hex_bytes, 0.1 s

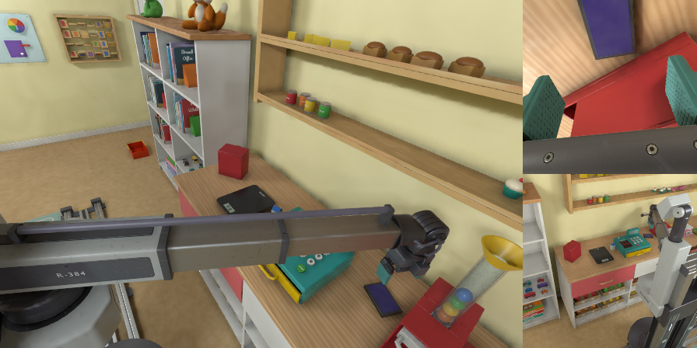R 430 596 417, 0 100 0, 98 0 21, 94. Base. Camera 1457, 4 56 83, 100 -7 0

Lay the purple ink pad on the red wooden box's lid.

7FF80181A800800800000800800800
